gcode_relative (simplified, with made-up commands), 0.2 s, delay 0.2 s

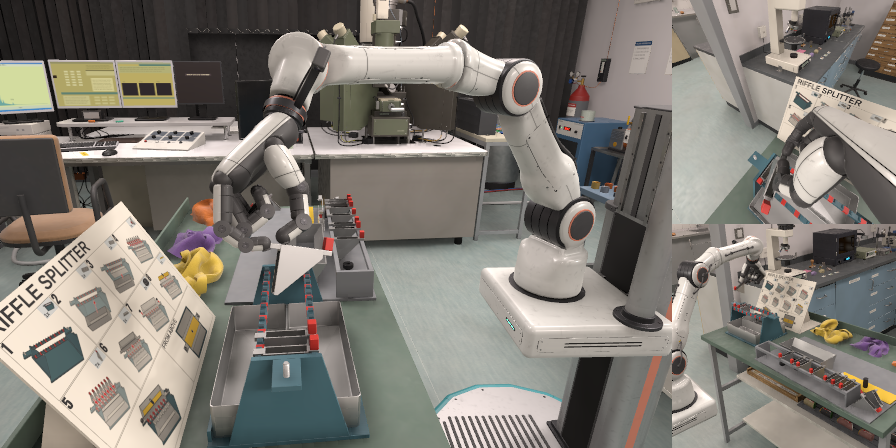R 667 391 276, -35 41 -84, 91 37 -19, 0, tips 25 56 155, 26 85 156, 9 63 89, -14 61 80, -31 60 72. Base. Camera 610 928 509, -3 -94 -35, -100 3 1

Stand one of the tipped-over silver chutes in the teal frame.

G91 G1 X6.7 Y-8.6 Z3.5 A-4.2 B0.4 C-6.6 S0.0
